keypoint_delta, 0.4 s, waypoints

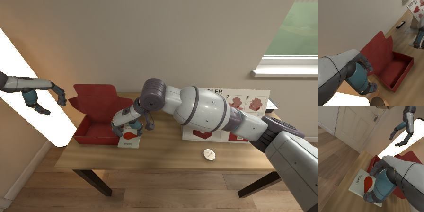R -134 468 324, 1 100 9, -100 0 8, 66, tips 21 15 153, 30 99 155, 6 103 155. L -456 365 388, 0 100 1, -42 1 -91, 43, tips 21 -26 153, 30 -89 154, 6 -90 154. Base. Head 0 43. Camera 1410, 0 68 73, 100 0 0

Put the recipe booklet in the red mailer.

R356525560484501504513500496t502527496i500485498m500489498 L500500500498500496502500504t500499500i500500500 B500500500 E500500
